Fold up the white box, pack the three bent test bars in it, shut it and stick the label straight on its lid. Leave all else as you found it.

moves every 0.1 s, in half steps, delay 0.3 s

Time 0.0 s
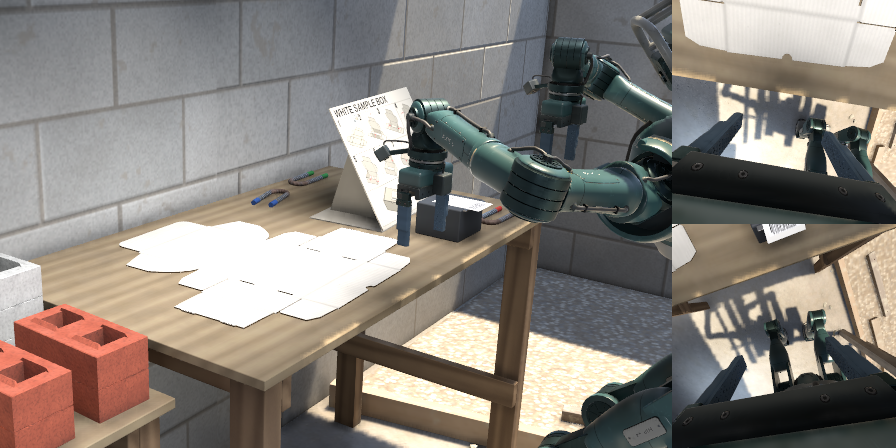C517 R616598690500600499561501579110e649563754 L544622631500600499561500579110e577579565

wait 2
L495502503502500502500
L487504505505498505500
L476506509506498510500
L465506511510498512500
L456508515511498517500
L447508517514498521500
L437506519515498526500
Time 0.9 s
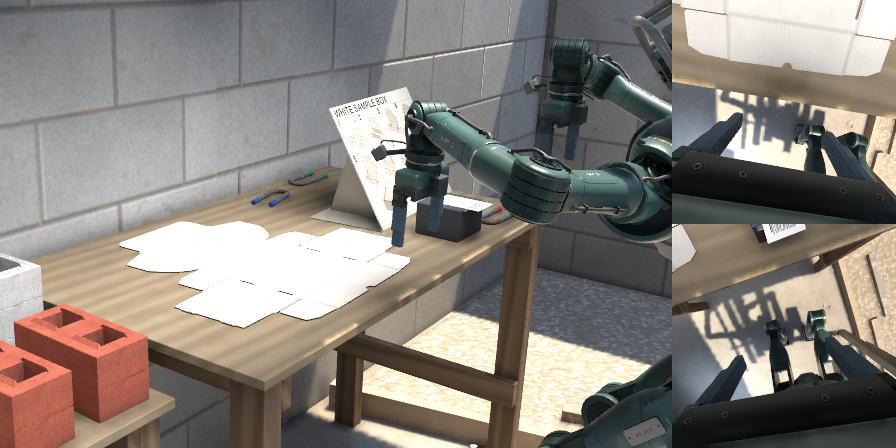C517 R616598690500600499561501579110e649563754 L541623633495600503560501580110e577580565

L427502517518498530500
L419498515519500535500
L413494514518502539500
L408490511517502545500
L404482508516504548500
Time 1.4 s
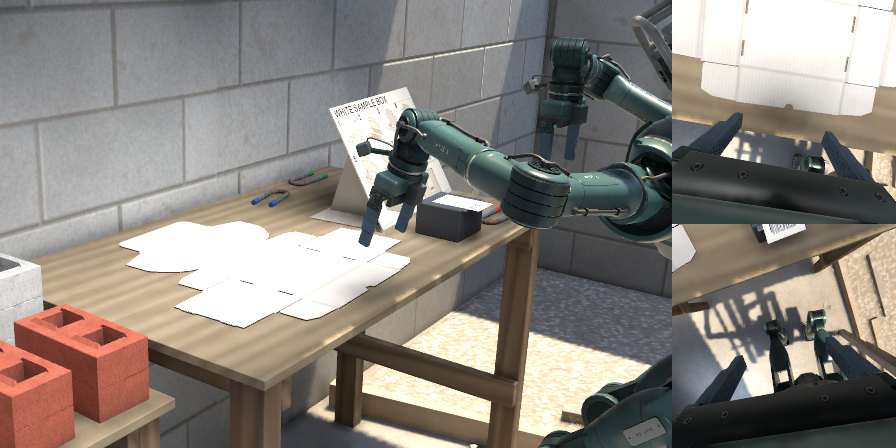C517 R616598690500600499561501579110e649563754 L525624637474595516558503581110e577581565

L403472504516506550500
L404464500513510554500
L411458495510512557500
L420452493505516560500
L432448492501520562500
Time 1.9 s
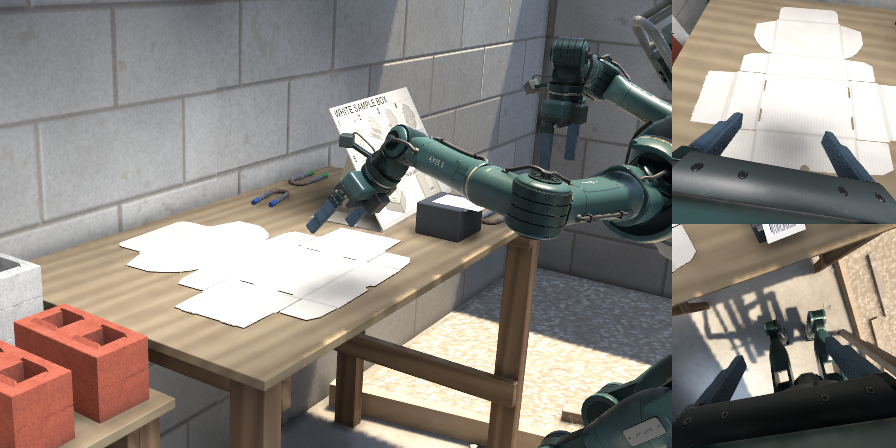C517 R616598690500600499561501579110e649563754 L500620639440574530558515580110e578585563

L444446492496524565500
L461448492490528563500
L478454495486532563500
L496460499481534561500
L513468505472540562500
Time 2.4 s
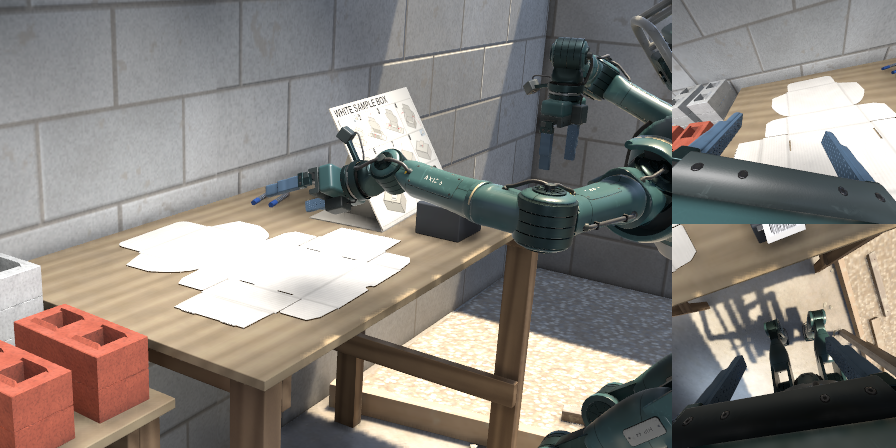C517 R616598690500600499561501579110e649563754 L482607637417534544555546569110e581589560

L527470510464544564500
L538474514455546568500
L546480516446546568500
L548492516441544565500
L546506512439542563500
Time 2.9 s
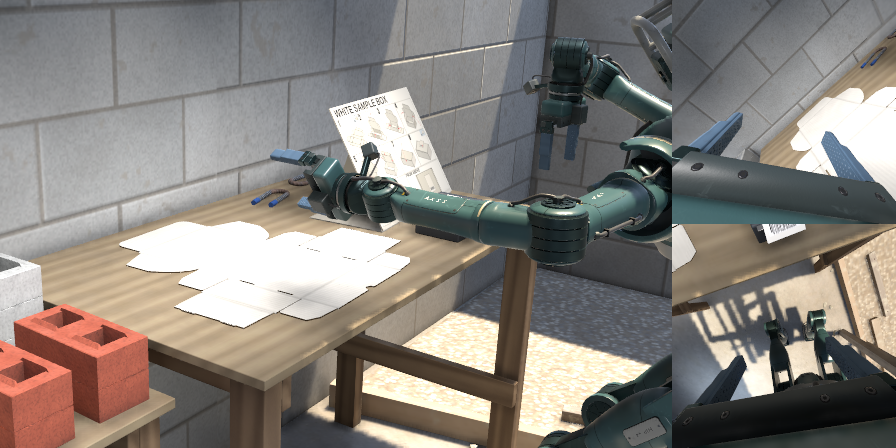C517 R616598690500600499561501579110e649563754 L484598639427503569537586535110e584593557

L542524503438540558500
L539540492437540554500
L533552480435538547500
L526562467434534541500
L519568451436530533500
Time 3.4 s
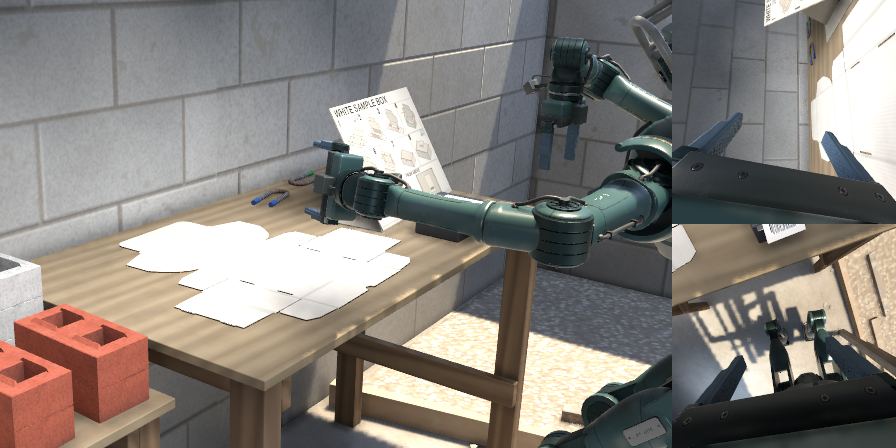C517 R616598690500600499561501579110e649563754 L496600641456513589485596478110e586593556

L513570439435528527500
L509566428436526521500
L507562422439524518500
L504554415442520512500
L502546415447516509500
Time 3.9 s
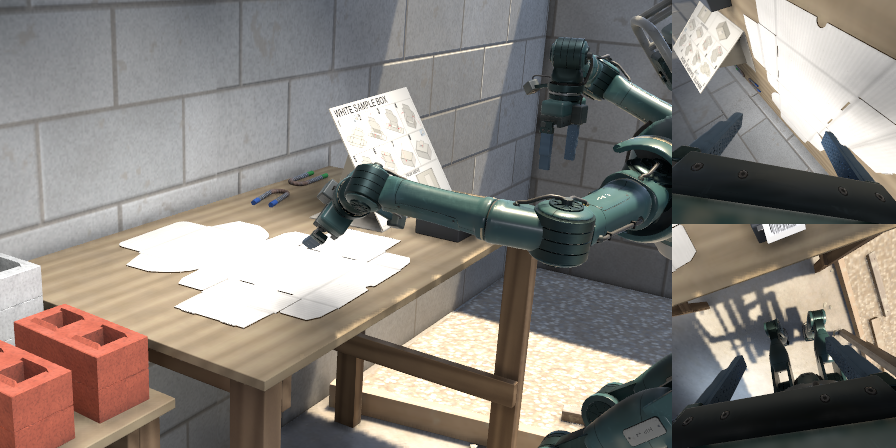C517 R616598690500600499561501579110e649563754 L501616629472553580446560441110e586593556

L504540415450514504500
L504532417454512502500
L503524421459508499500
L503518427464506498500
L506514436468504497500
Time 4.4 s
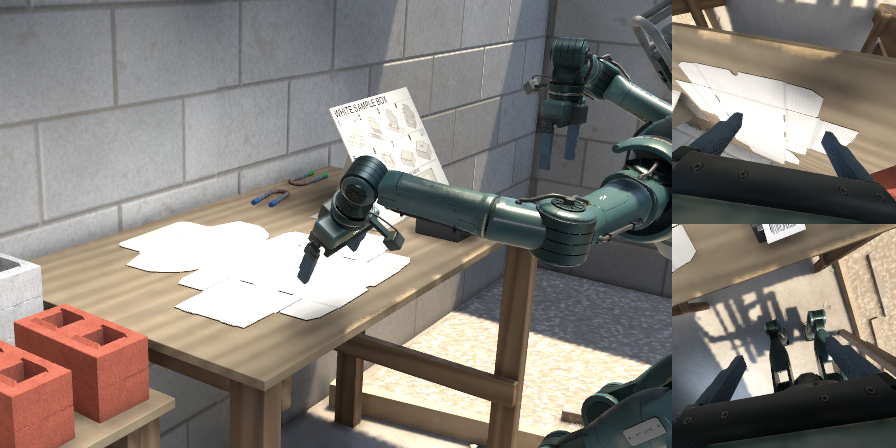C517 R616598690500600499561501579110e649563754 L503629607477584550432523431110e586592556

L506510446474504496500
L505506456478502497500
L503504466484502499500
L503502476488502497500
L501502488
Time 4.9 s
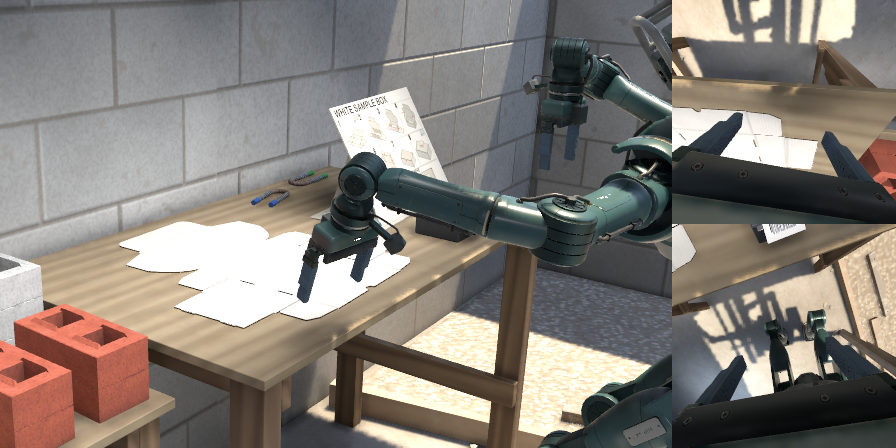C517 R616598690500600499561501579110e649563754 L504632590481595525428504430110e586592556

L500500498498500500500
hold
hold
hold
B500501497
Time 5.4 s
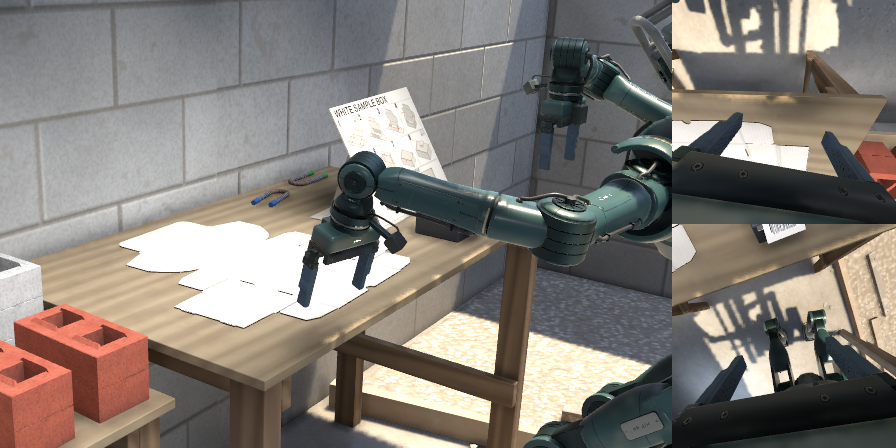C517 R616598690500600499561501579110e649563754 L504633586482597519428500431110e586592556

B501504490
B503509480
B505514470
B506518461
B507521453
B508524445
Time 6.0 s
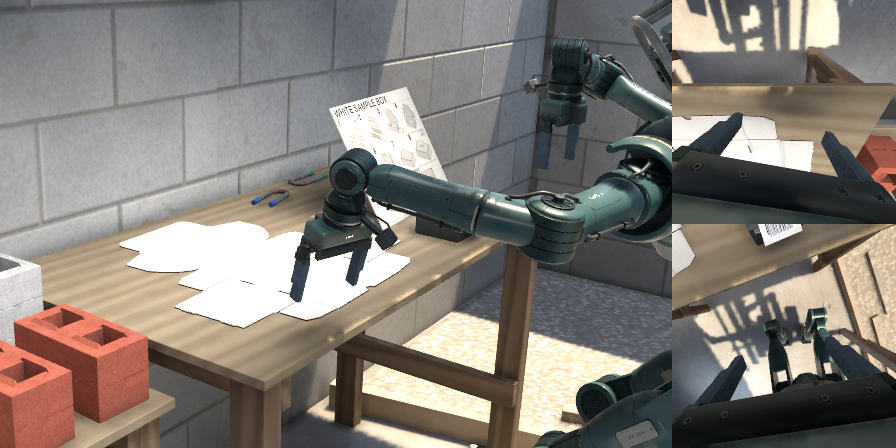C517 R615598691500600499564501577110e650563754 L500633591483597519425500434110e582592557

B510527438
B511530431
B512533426
B513534422
B514536418
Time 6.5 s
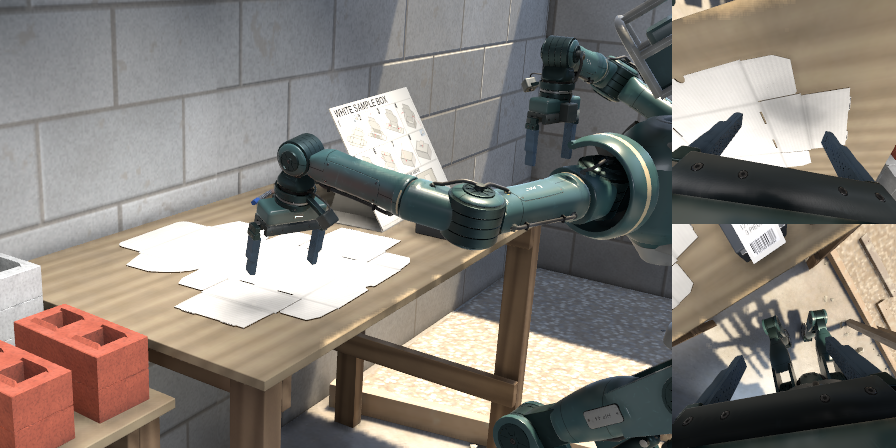C517 R612598696500600499577501563110e658563751 L480633620487597522414500449110e556592570

B514537416
B514537415
B514537415
L500500500 B514536416
B514536418
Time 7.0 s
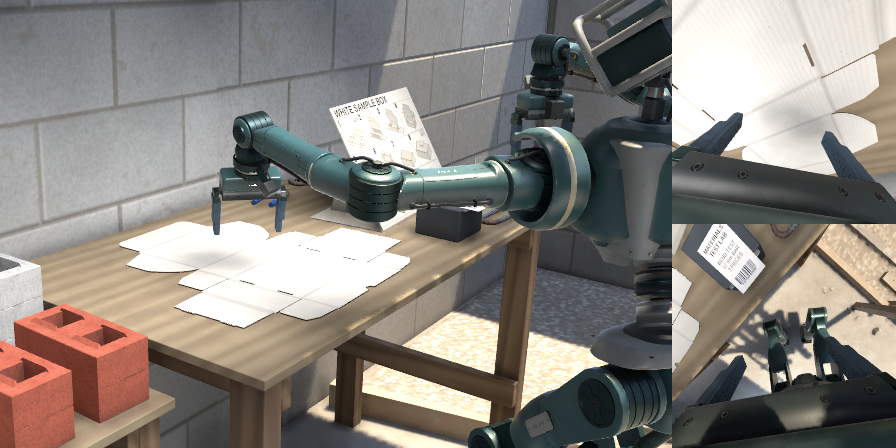C517 R610598704499600499592501538110e669563744 L461633670494597525403500476110e520592599

B513534422
B512532426
B511530432
B510527439
B508524446
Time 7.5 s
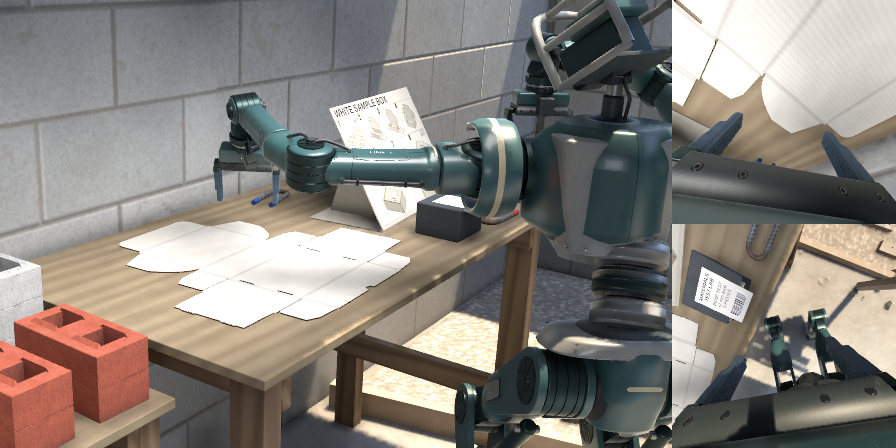C517 R610598713499600499600501510110e678563734 L458633724502597526400500506110e493592640

B507520454
B505517462
B504513471
B503508481
B501504491
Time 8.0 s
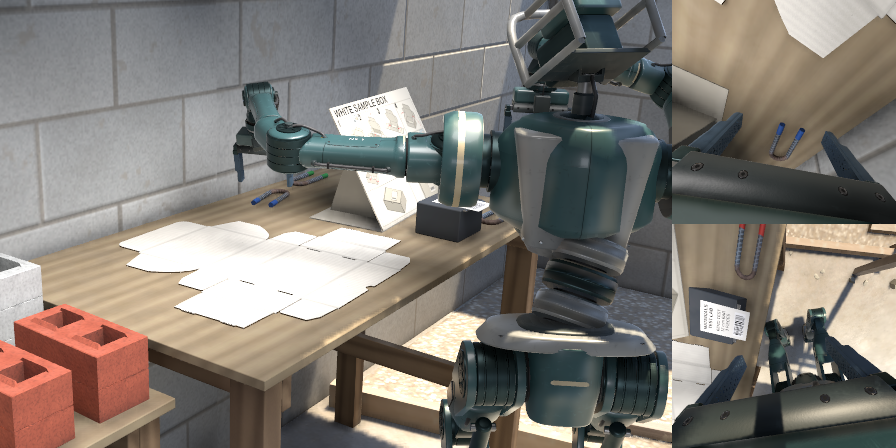C517 R612598719499600499599501490110e683563725 L465633760507597525403500526110e482592673

hold
hold
hold
hold
L504510519500500500460
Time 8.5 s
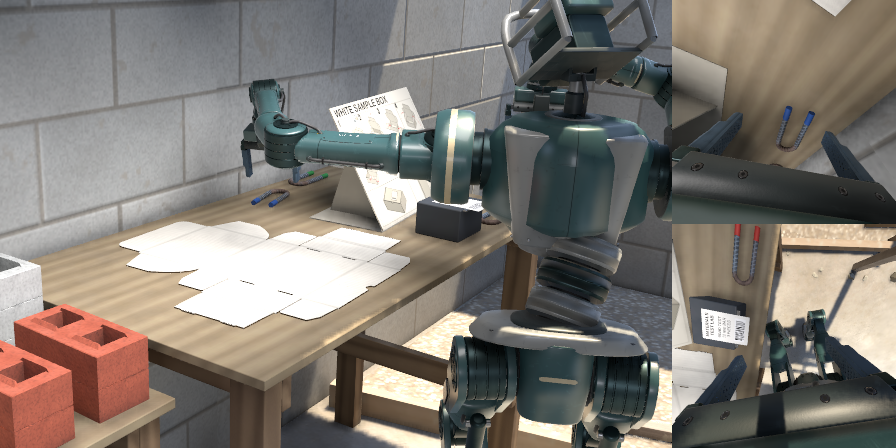C517 R612598720499600499599501485110e684563722 L467633768508597525405500530110e480592682

L508520537500500500460
L512524548500502500460
L510524547500502500460
L510524547500502500460
L509526543500500500460
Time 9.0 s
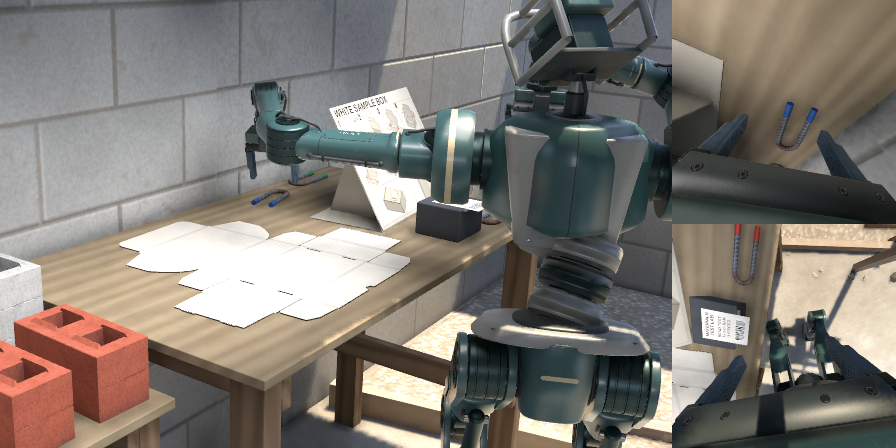C517 R612598720499600499599501485110e684563722 L468635773508597524405500530092e480591685

L507534534500500500462
L505540524
L501540513
L501534504
L500528500
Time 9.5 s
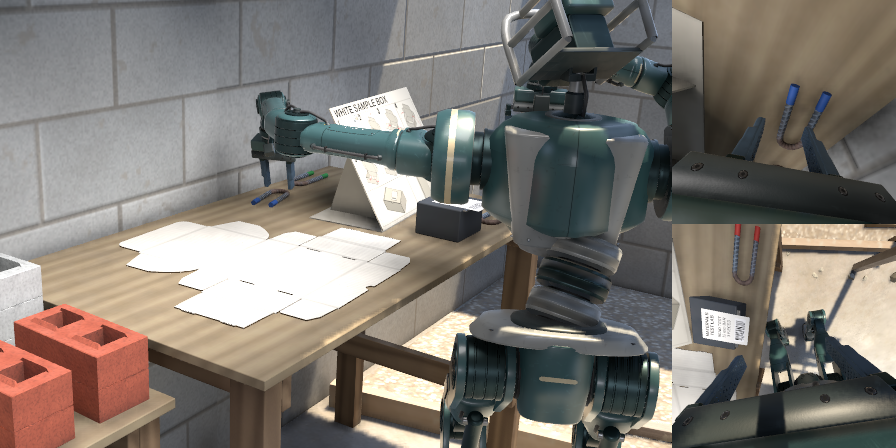C517 R612598720499600500599501485110e684563722 L470643783508597524405500531047e484590697

L500524498
L500516500
hold
hold
L500498500500502500468
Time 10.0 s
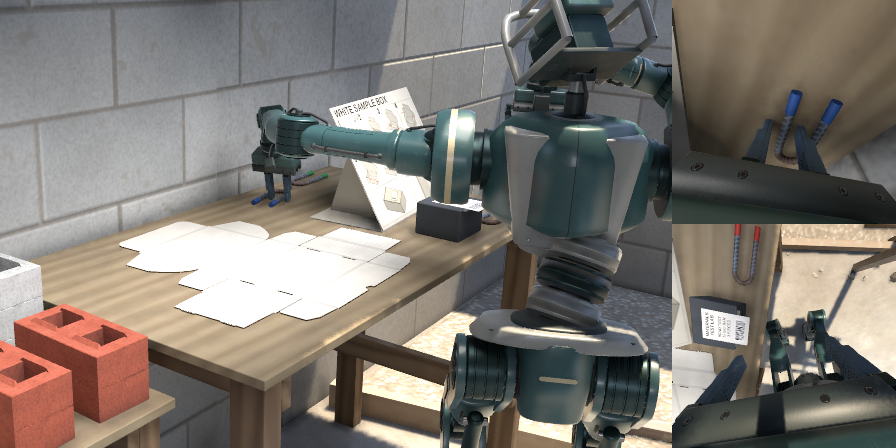C517 R612598720499600499599501485110e684563722 L471651784508597524405500531032e484591698

hold
L500500500500500500500
hold
hold
hold
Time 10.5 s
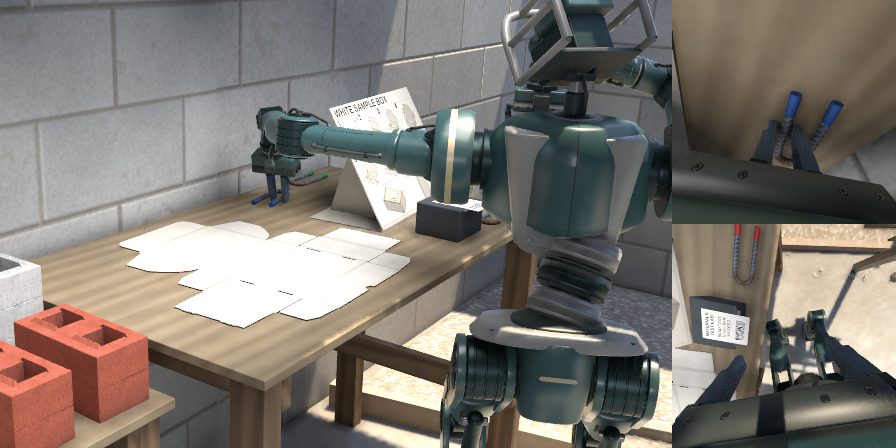C517 R612598720499600499599501485110e684563722 L471651784509597524405500532016e484591698

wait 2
L500484500
L498472498500502500500
L495470487502516500500
L490480469502530500500
L490486461502536500500
L492488461500538500500
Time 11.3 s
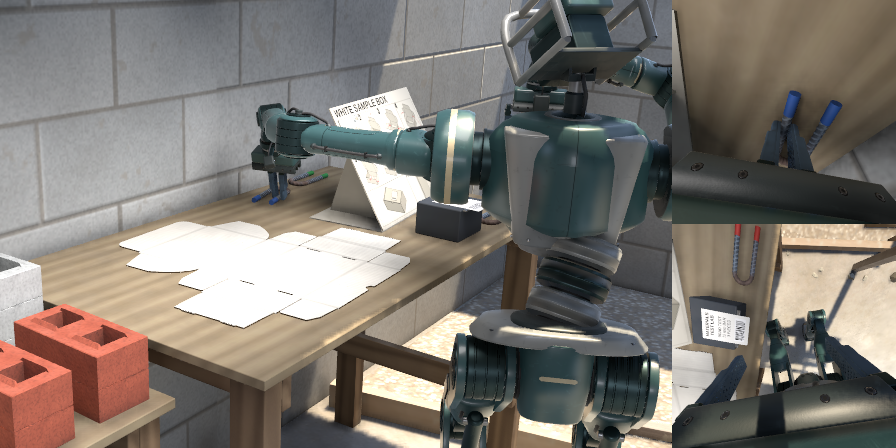C517 R612598720499600499599501485110e684563722 L471649784509597524405500532011e484591698

L494490462500538500500
L494492460500538500500
L499496459502538500500
L503498460500536500500
L503498460500536500500
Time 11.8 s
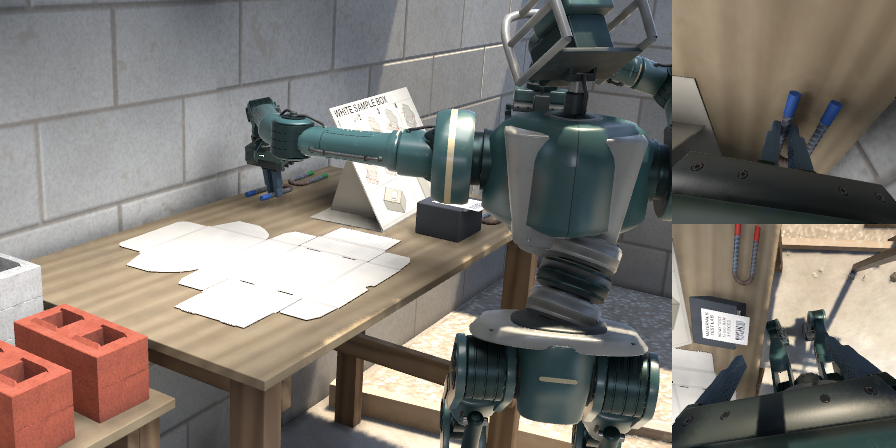C517 R612598720499600499599501485110e684563722 L468645775515597520420500560011e482591692

L505498458500538500500
L505498458502538500500
L505498458500538500500
L505498458500538500500
L505498460500538500500
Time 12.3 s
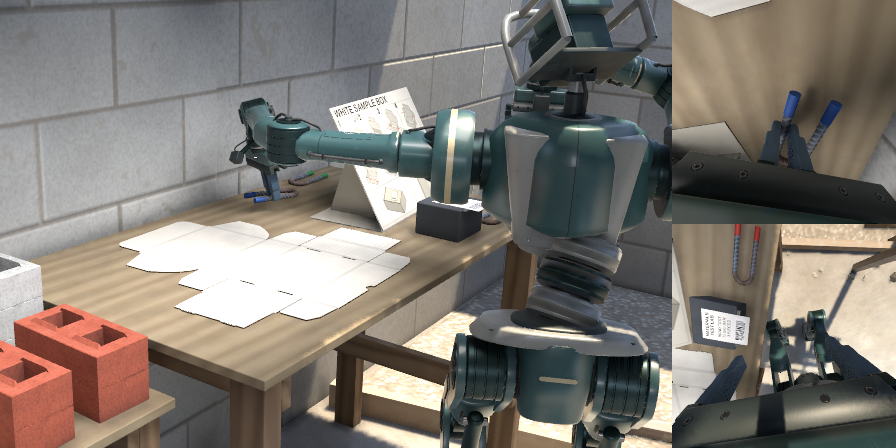C517 R612598720499600499599501485110e684563722 L469645764521597514444500583011e480592685

L505498460500536500500
L505498460500536500500
Re500500500 L505498458500538500500e497510475
L505498458500538498500
L505498460500538498500
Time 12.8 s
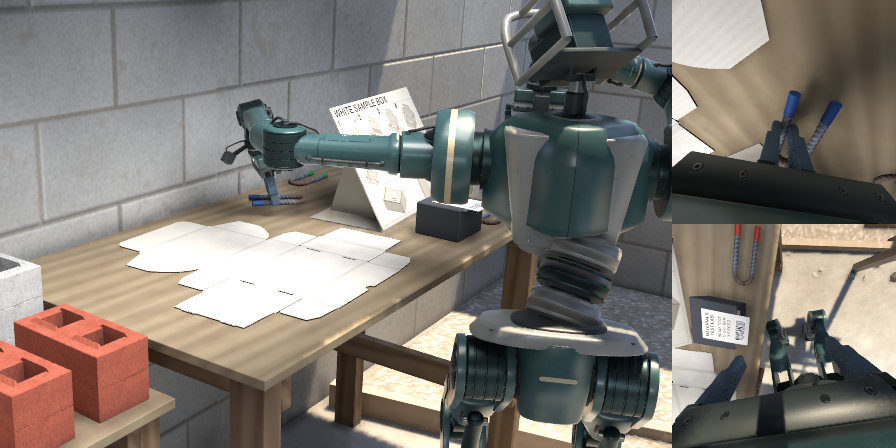C517 R612598720499600499599501485110e684563722 L470645754525597506476500597011e479592679

L505500460500536500500
L506500460500536500500
L511500459500538500500
L516502463500538500500
L522504466500538500500
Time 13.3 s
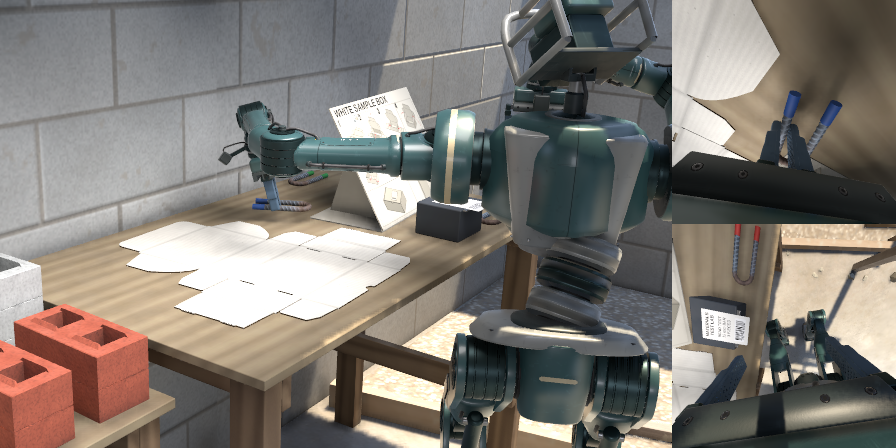C517 R612598720499600499599501485110e684563722 L471645743526597497510500600011e479594672

L527506471500538500500
L529508478500534498500
L519514488500522498500e501508494
L507520497
L500522500
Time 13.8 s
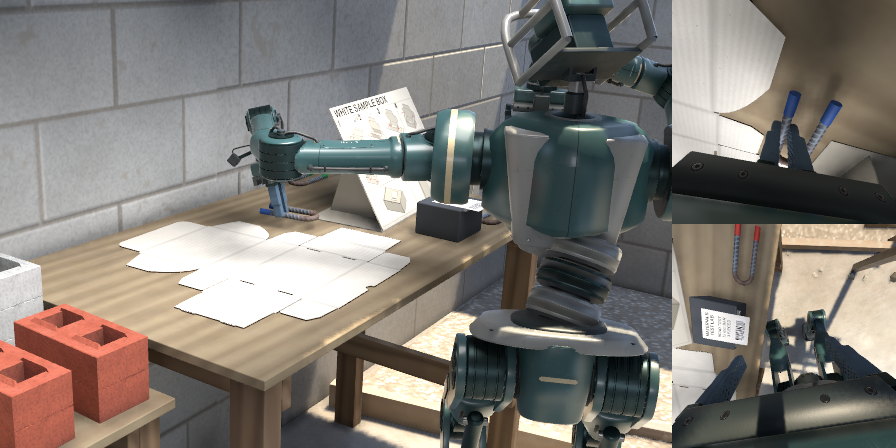C517 R612598720499600499599501485110e684563722 L476646734523597489543500590011e479595666

L500518500500500500519
L502510500
hold
L500500500
hold
